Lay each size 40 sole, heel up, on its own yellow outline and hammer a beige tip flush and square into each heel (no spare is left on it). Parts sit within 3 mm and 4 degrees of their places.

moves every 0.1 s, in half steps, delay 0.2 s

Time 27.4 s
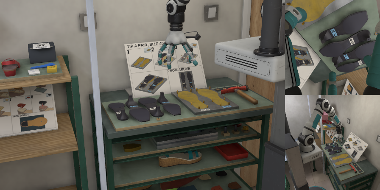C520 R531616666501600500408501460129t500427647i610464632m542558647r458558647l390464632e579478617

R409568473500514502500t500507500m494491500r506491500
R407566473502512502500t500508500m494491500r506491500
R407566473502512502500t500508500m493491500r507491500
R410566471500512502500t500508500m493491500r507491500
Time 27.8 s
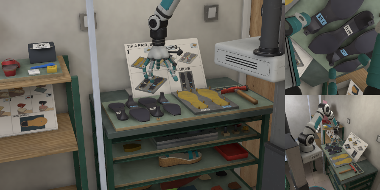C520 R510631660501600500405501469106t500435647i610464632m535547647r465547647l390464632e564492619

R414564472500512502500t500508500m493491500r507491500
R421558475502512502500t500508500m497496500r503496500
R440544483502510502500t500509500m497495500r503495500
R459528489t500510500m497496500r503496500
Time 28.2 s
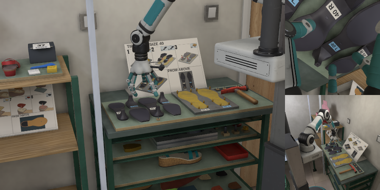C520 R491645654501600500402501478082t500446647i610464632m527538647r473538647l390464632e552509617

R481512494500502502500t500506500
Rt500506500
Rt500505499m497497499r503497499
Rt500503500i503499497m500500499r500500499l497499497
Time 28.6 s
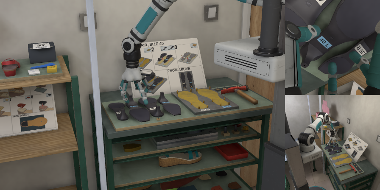C520 R485650652501600500402501481070t500455647i610464632m525534647r475534647l390464632e548515617

Rt500501500m501501500
R502498498
R502496498i503499497l497499497
R505496497
hold
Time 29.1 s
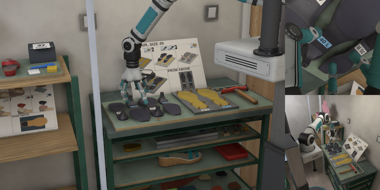C520 R485649652500600500402500481068t500458647i611464631m525534647r475534646l389464631e548515617

hold
hold
R500516502
R497536504
R497546504
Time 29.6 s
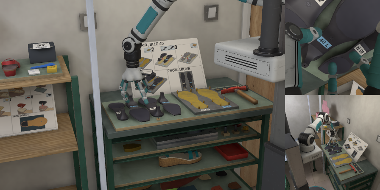C520 R485650652500600500402500481068t500458647i611464630m525534647r475534646l389464631e548515617

R500540502
R502532498
R502524498r500500501
R502514498
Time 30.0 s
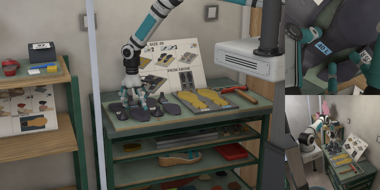C520 R484659653501600500402501481068t500458647i611464630m525534647r475534646l389464631e546523618

hold
hold
Rr500501500
hold
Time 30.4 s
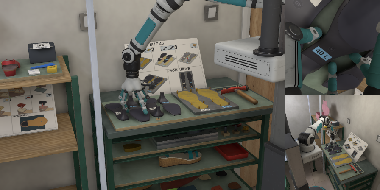C520 R484662653500600500402500481068t500458647i611464630m525534647r476534647l389464631e546525618

R504500499500500500500m499501500
hold
hold
hold
hold
Rt500499500r499501500
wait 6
Rm501500501
Rt500503500i501500499m499498500r501498500l499500499
Rt500505500m498496500r503496500
Rt500505500m497496500
Rt500505500r503496500l498499498
Rt500506500m497496500r503496500
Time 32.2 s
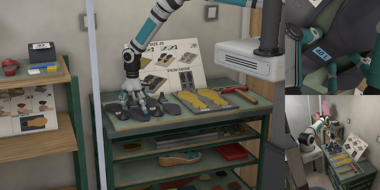C520 R484662653500600500402500481064t500461647i611464631m523533647r477532646l390464631e546525618

Rt500500499m497495500r499500500
Rt500504498m499497499r501498499
Rt500508497i500500499m497495498r503495498l501501501
Rt500511497i496501503m496494498r505493498l505502504
Ri494502505m496494498r504494498l507502506
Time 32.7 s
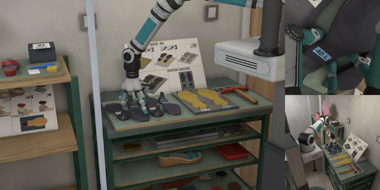C520 R484662653500600500402500481059t500463646i609465633m522531646r478530646l390464632e546525618

R504492501i495502504m496493498l506502505
R502472500i495501503l504501503
R502444500i496501503r503493498
R504414499
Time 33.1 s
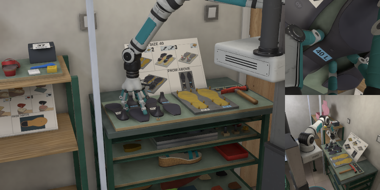C520 R484658653500600500402500481058t500464646i600467640m521531646r479530646l398467638e546523618

R518404499500512500500t500509497i501500499m498492498l502501501
R548420507500540500500
R574448516500564500500l502501502
R590472520500578500500m499492498r501494499l505501503
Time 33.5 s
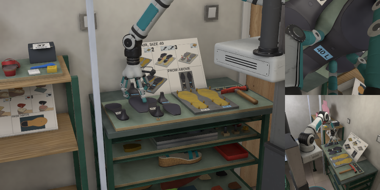C520 R489642653500600500400500494056t500464646i597469642m520530646r480529646l400468640e552507617

R594486521500582500500
R594492519500582500500l502501501
R594494519498582500500l502501501
R594496519498582500500
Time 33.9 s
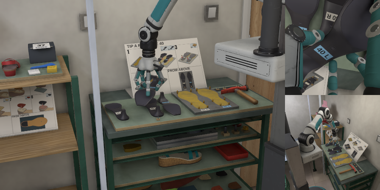C520 R508639658499600501414499551056t500464646i596469643m520530646r480529646l405469643e561497620

R594500521500582498500m499492498r500493498l502501501
R594502521500582498500
R594504521500582500500l502501501
R594504519500582500500
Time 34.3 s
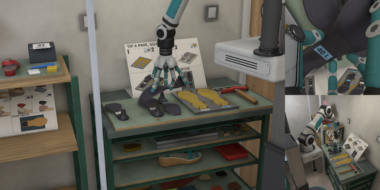C520 R528639663500600500460500591056t500464647i596469643m520530646r480529646l406470643e569491624

R594506519500584500500m500492498l503500501
R594508519500584498500
R594510521500582498500
R594512519500582500500m500491498l502501501
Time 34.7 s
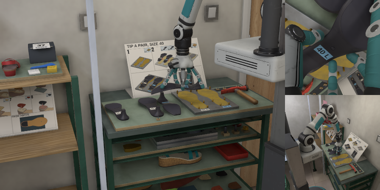C520 R550641668500600500528500596056t500464647i596469643m521530646r480528646l409470644e578488629

R594514519500582500500
R594514521500582500500
R592516519500580500500i504499498r499493499
R588518518500576498500
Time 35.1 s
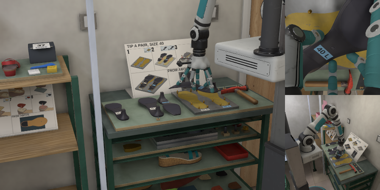C520 R568644672500600500574500567056t500464647i596469643m521529646r480528646l409470644e588488636

R576516516500566498500
R557512512502548500500
R535506506500530500500i499500500r498493498
R518502501500514498500
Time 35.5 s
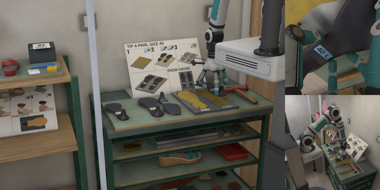C520 R583648676500600500597500525056t500463647i599468640m521529646r480528646l410470645e597490641

Ri497500501
R500498498i495501503m500492498
Ri494502503
hold
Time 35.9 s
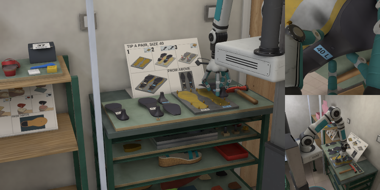C520 R585648676501600500598500519056t500463647i597468642m521529646r480528646l410470645e598490642

hold
R502508498500498502500i496501502
R501520494502494502500
R501526494
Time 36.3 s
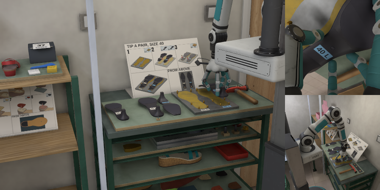C520 R585649676500600500598500520056t500463647i593470643m521529646r480528646l410470645e598491642

R501522496
R502520498
R502520498500498500500
R502518498
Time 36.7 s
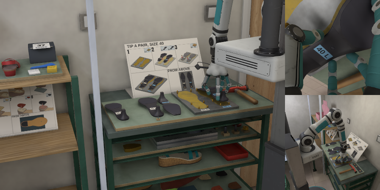C520 R585654676500600501598500522056t500463647i592470644m521529646r480528646l410470645e596495645

R502512498
R502508498m501492498r497494499
hold
hold
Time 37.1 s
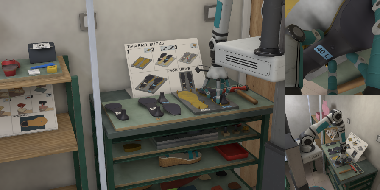C520 R585657676499600501597500523056t500463647i593470644m521529646r480528646l410470645e596497646

hold
hold
hold
hold
hold
hold
hold
hold
hold
hold
hold
hold
hold
hold
hold
hold
hold
hold
hold
hold
hold
hold
hold
hold
hold
hold
hold
hold
hold
hold
hold
hold
hold
hold
hold
hold
hold
hold
Rt500511496r496494499
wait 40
Rm500492498r497495500
hold
hold
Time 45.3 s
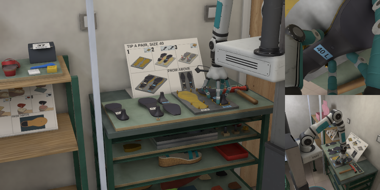C520 R585657676499600501597500523056t500463647i593470643m521529646r479528646l410470645e596497647

hold
Rt500509497m500494498r498497499
Rt500503499i499500501m500498499r499498500
Rt500499500i500500501m501500500r499500500l500500501
Ri499500500r499500500l500501500
